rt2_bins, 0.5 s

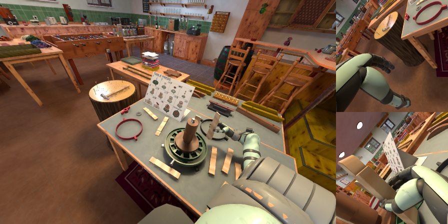R 286 -524 158, 43 90 9, 90 -42 -14, 25, tips 13 18 104, 20 55 105, 5 56 105. L 501 322 222, 0 0 -100, -87 49 0, 66, tips 13 0 104, 20 -78 106, 5 -79 105. Base. Head -36 36. Camera 114 -41 625, 58 -48 -65, -58 -81 7

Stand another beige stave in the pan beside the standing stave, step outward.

0 141 150 130 125 84 164 224 128 128 128 128 128 128 128 128 128 128 128 128 128 128 128 45 128 128 128 128 128 128 128 128 128 128 128 128 128 128
